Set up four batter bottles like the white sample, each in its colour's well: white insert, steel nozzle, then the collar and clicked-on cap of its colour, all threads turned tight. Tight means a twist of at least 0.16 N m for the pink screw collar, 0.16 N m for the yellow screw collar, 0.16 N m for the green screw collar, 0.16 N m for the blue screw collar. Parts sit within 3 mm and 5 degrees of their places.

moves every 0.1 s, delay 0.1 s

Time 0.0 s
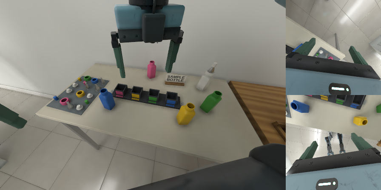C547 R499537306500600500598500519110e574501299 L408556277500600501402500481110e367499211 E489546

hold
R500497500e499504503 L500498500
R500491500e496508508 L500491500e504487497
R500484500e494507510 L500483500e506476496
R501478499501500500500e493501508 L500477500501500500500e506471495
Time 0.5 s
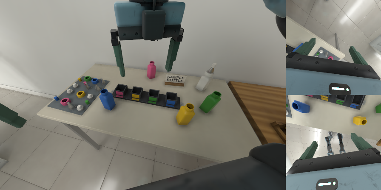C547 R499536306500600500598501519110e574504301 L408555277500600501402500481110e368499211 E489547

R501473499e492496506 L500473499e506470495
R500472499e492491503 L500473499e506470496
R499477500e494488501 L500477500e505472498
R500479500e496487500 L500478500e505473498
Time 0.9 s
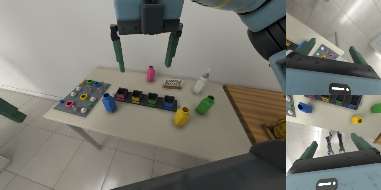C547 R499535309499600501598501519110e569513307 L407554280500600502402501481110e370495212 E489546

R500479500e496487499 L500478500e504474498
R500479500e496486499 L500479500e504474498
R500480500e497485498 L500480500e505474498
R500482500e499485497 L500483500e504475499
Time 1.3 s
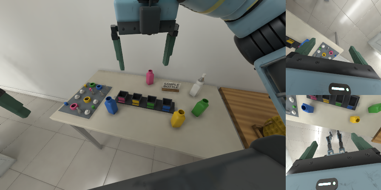C547 R498536312500600501598500519110e567517310 L406555284500600501402501481110e371495214 E489546

R500487501e501485496 L500487500e503476501
R500494502e502489497 L500493501e503480502
R500501502499500500500 L500500501499500500500e502491503
hold
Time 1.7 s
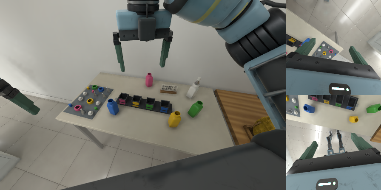C547 R497540317500600501598500519110e566520313 L406560288500600501402500481110e372494219 E489546

hold
L500497500
hold
B501500498
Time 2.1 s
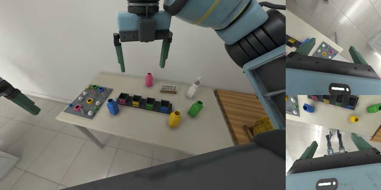C547 R497540317500600500598501519110e566520313 L406560288500600501402500481110e372494219 E489546

B504500490
B509500478
B514499465
B519499453
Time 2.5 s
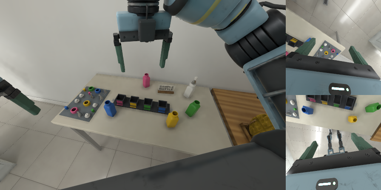C546 R497540317500600500598500519110e565520314 L406559288500600501402500481110e372494217 E489546

B524499443
B527499435
B529498430
B530498426
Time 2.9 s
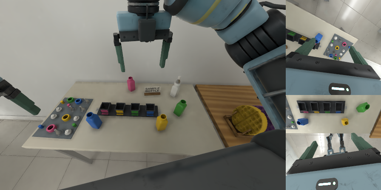C547 R497540317499600500598501519110e564520313 L406560288500600501402500481110e373494214 E489546

B530497425
B529497427
B528498431
B526499436
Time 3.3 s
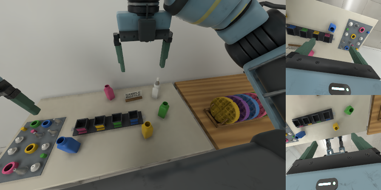C547 R497540317499600500598501519110e564520313 L406560288500600500402500481110e372493214 E489546

B523499444
B518499455
B513499467
R500499498 B508500479
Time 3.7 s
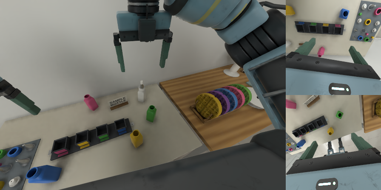C547 R497540317499600500598501519110e565520313 L406560288500600500402500481110e372493216 E489546

B504500491
hold
hold
hold
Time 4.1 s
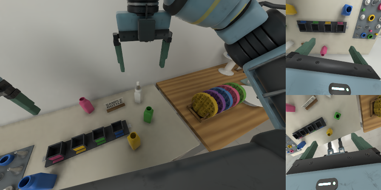C547 R497540317499600500598501519110e566520313 L406560288500600501402500481110e372494219 E489546

hold
hold
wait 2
E502500
E515500
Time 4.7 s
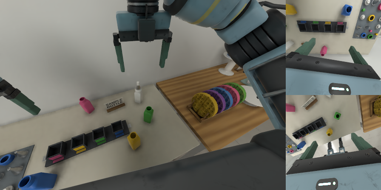C547 R497540317499600500598501519110e566520313 L406559288500600501402500481110e372494219 E489546

E541500
E574500
E606500
E631500
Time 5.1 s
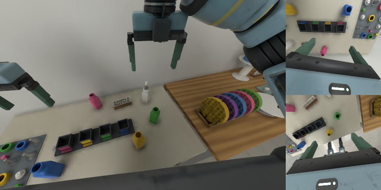C547 R509540316499600500600501505110e577520302 L415559301500600501400500495110e372494237 E497546

E645500
E648500
E639500
E619500
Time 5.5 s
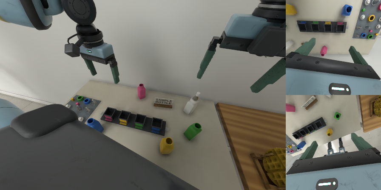C547 R555540295500600500585501448110e603520245 L468559335501600500415500552110e397494307 E531547

E590500
E555500
hold
hold
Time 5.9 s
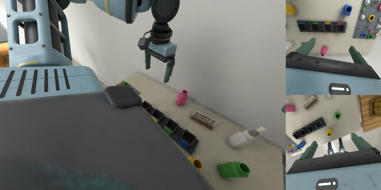C547 R577540264500600500555501416110e599520198 L515559338501600500445500584110e439494342 E556547

hold
hold
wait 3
L499500501
L497500502500499500500
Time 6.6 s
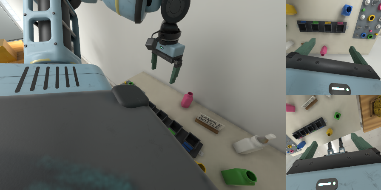C547 R578540261500600500552501414110e598520195 L519559337501600500448500585110e442494344 E558547

L495500504500498500500
L492499505500497501500
L489499507500496501500e490500498
L486499509500496500500e486501497
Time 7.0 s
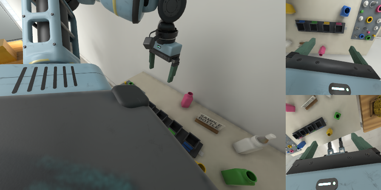C547 R578540261500600500552501414110e598520195 L515559339500600500444500583110e439494344 E558547

L483500510500495500500e483504498
L481501511500494501500e482506498
L479501511499493501500e481508498
L477502510499493502500e479510499
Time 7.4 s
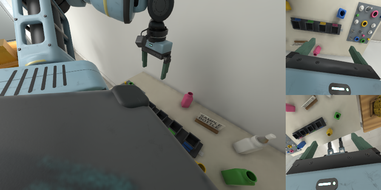C547 R578540261500600500552501414110e598520195 L508559344499600499438500579110e433496344 E558547

L476503509498493502500e478511499
L475506508497493501500e477513498
L475507506497493501500
L475509504496493502500
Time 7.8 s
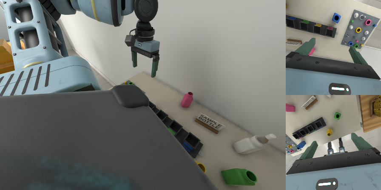C547 R578540261500600501552501414110e598520195 L497561347498600496430502571110e423501343 E558547

L476511502495494502500
L478513500495495502500e481522501
L480514497495496502500e483524502
L483515495494497502500e486525503
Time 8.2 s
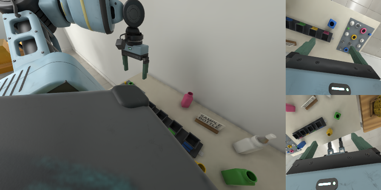C547 R578540261500600501552501414110e598520195 L486567348497599487423506564110e412513344 E558547

L486515493493499502500e489526504
L488516491493500502500e492527505
L491516490494501502500e495527506
L494515489495502503500e498525507
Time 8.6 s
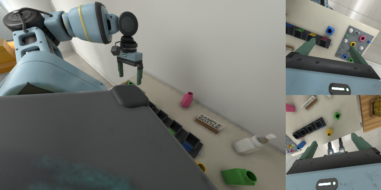C547 R578540261500600501552501414110e598520195 L481573345495597478423510562110e409522345 E558547

L496514488495503503500e502526508
L498513488495504503500e503525508
L499512489496505503500e508523509
L500511489496506504500e508519509
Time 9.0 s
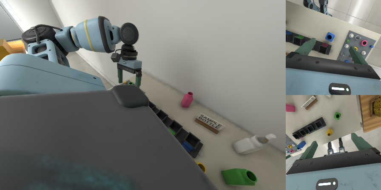C547 R578540261500600500552501414110e598520195 L480580339488595470426512566110e410535349 E558547

L501509489497506504500e510516509
L502508490498507504500e511516510
L503505492500507503500e513512509
L502505492500507504500e513509508
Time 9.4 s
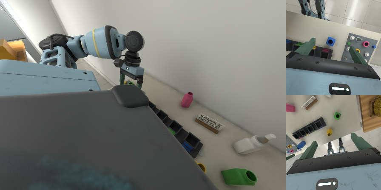C547 R578540261500600501552501414110e598520195 L480583335481593469432510572110e414541352 E558547

L502504493500507504500
L502503494501506503500
L501502496501505503500
L501501497501505503500e511504506
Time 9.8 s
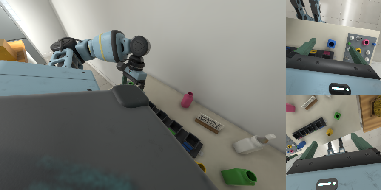C547 R578540261500600500552501414110e598520195 L481585333473592472439506579110e419544355 E558547

L501501497502505503500
L501500498502504502500e509500504
L501500499501503502500
L501500499501503501500
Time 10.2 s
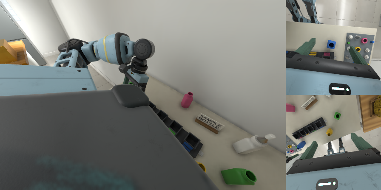C547 R578541261500600500552501414110e598521195 L482586332468592476444501583110e424546357 E558547

L500501499501502501500e504499502
Le502496502
hold
hold
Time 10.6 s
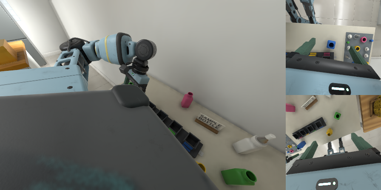C547 R578541261500600500552501414110e598520195 L482586331466591478446500584110e426545358 E558547

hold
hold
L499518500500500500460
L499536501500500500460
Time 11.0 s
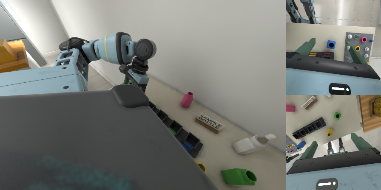C547 R578540261500600500552501414110e598520195 L482586331466592478446500584110e425545358 E558547

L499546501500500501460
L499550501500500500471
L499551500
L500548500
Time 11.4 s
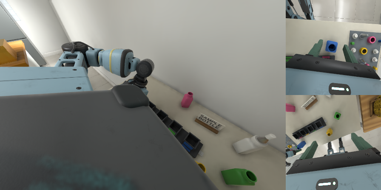C547 R578540261500600500552501414110e598520195 L481610332465591478446500584066e425549358 E558547

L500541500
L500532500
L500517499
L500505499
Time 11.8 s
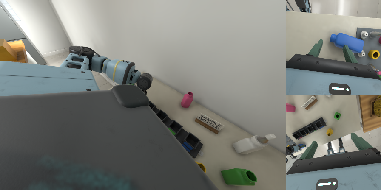C547 R578540261500600500552501414110e598520195 L481624332465591478446500584066e428553358 E558547

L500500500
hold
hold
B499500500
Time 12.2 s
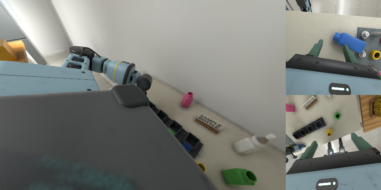C547 R578540261500600500552501414110e598520195 L481624332466591478446500584066e428553358 E558547

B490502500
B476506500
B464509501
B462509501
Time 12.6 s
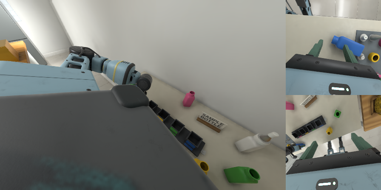C547 R578541261499600500552501415110e598520195 L480624331465591478445499584066e428552358 E558547

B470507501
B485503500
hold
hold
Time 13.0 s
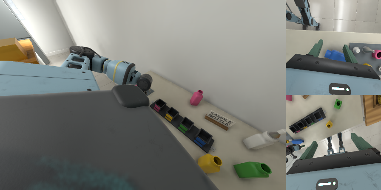C547 R578540261500600501552500414110e599520195 L482624332466592478446500584066e429553359 E559546

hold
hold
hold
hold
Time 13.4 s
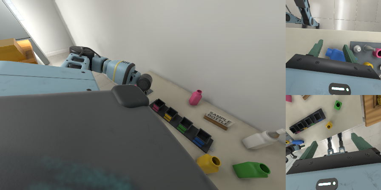C547 R578540261500600500552501414110e598520195 L481624332466591478446500584066e428553358 E558547

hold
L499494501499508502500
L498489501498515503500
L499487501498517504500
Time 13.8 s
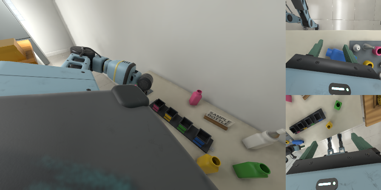C547 R578540261500600500552501414110e598520195 L481622332462591480453500588066e428553358 E558547

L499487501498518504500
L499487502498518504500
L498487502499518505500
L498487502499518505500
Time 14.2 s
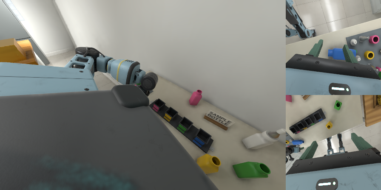C547 R578540261500600500552501414110e598520195 L480616333453588489478500597066e433554360 E558547

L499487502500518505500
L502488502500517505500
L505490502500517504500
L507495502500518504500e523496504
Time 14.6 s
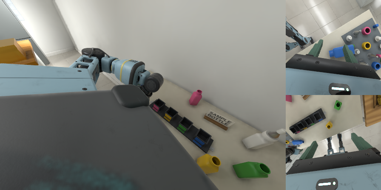C547 R578540261500600500552501414110e598520195 L480611333446584503505500600066e439555361 E558547

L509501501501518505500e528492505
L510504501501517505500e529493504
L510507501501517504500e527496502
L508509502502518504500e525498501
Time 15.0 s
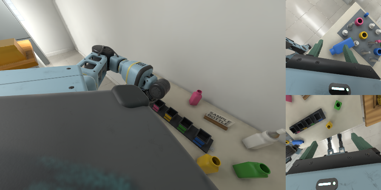C547 R578540261500600500552501414110e598520195 L484612334443580519531500595066e450553363 E558547

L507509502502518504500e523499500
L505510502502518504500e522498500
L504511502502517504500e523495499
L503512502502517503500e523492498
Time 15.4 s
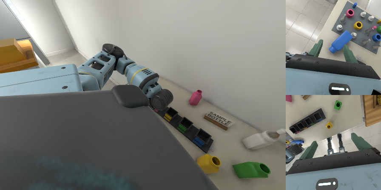C547 R578540261500600500552500414110e598520195 L487616335445575537556500583066e461552363 E558547

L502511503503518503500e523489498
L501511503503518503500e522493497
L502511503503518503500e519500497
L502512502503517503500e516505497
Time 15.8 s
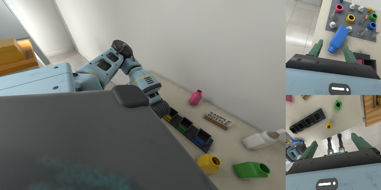C547 R578541261500600500552501414110e598520195 L488621336454571554576500565066e471549362 E558546

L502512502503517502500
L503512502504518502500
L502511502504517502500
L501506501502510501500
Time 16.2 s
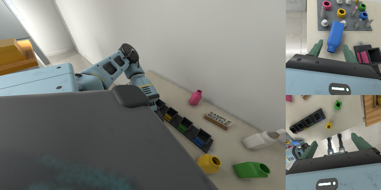C547 R578541261500600500552501414110e598520195 L489627337468566568591500542066e478552360 E558547

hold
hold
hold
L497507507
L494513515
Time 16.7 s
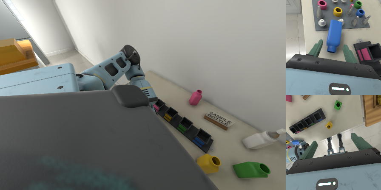C547 R578541261500600500552501414110e598520195 L489627337472565571593500537066e479553360 E558547

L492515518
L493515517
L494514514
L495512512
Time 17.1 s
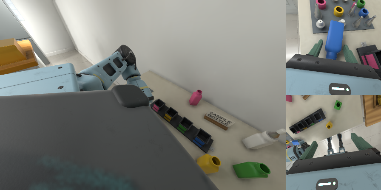C547 R578541261500600500552501414110e598520195 L487634344472565571593500537066e473554361 E558547

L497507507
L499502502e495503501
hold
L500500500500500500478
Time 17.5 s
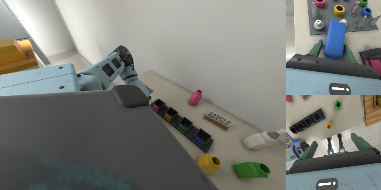C547 R578540261500600500552501414110e598520195 L485637348471565571593500537066e470555362 E558547

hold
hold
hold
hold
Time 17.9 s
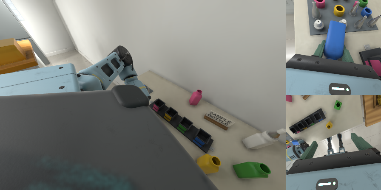C547 R578540261500600500552501414110e598520195 L485637348472565571593500537048e470555362 E558547

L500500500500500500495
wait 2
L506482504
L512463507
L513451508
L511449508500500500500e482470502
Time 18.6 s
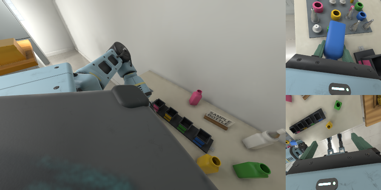C547 R578540261500600500552501414110e598520195 L488629349472565570593500537048e467550363 E558547

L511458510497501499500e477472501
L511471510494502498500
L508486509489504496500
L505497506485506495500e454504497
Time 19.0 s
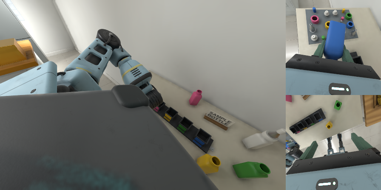C547 R578540261500600501552501414110e598520195 L493611353474569567593500536048e457539363 E558547

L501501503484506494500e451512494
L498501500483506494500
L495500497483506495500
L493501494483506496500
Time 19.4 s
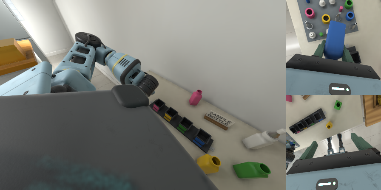C547 R578540261500600500552501414110e598520195 L494610354486585550596500527048e436541361 E558547

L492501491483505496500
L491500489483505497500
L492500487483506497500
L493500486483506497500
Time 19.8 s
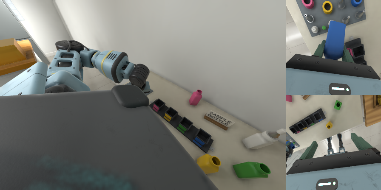C547 R578540261500600501552501414110e598520195 L490610351495596527598500519048e419546355 E558547

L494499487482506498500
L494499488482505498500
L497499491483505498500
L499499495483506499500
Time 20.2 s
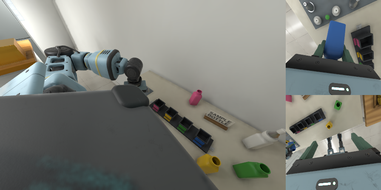C547 R578540261500600500552501414110e598520195 L487610345500600501600500510048e411550350 E558547

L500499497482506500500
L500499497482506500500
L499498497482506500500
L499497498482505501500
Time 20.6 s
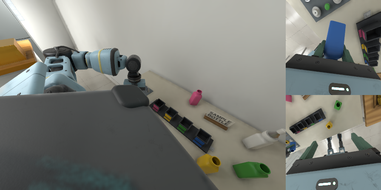C547 R578540261500600500552501414110e598520195 L487609343500597474600500501048e411550350 E558547

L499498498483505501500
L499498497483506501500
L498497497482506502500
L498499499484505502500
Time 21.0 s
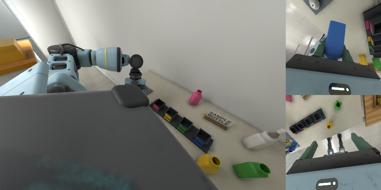C547 R578540261500600500552501414110e598520195 L487608342496586450600500492048e415548353 E558547

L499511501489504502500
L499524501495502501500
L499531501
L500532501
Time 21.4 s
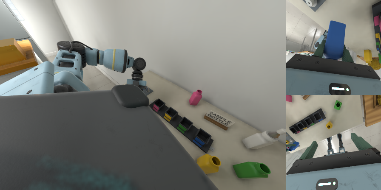C547 R578540261500600500552501414110e598520195 L486613342491576436599500486048e422547356 E558547

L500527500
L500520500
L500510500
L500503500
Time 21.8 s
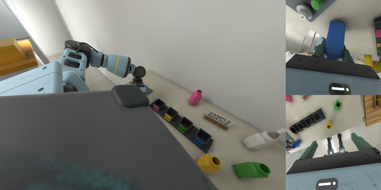C547 R578540261500600500552501414110e598520195 L486624342491576436599500486048e426547358 E558547

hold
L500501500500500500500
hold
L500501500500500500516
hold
